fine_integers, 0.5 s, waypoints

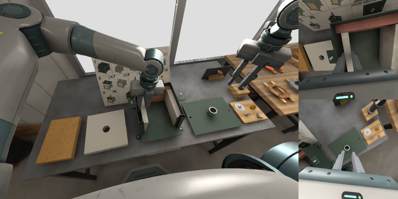R 404 -447 987, 1 1 -100, -67 -74 -1, 29. L 439 -43 860, 0 17 -99, 0 -99 -17, 24. Base. Camera 127 -17 1347, 59 -11 -80, -19 -98 0
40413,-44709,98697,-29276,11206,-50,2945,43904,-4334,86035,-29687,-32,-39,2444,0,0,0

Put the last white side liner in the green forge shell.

40412,-44677,98706,-29280,11203,-51,2945,43930,-4300,86206,-29667,-28,-17,3943,-5,-3,-1
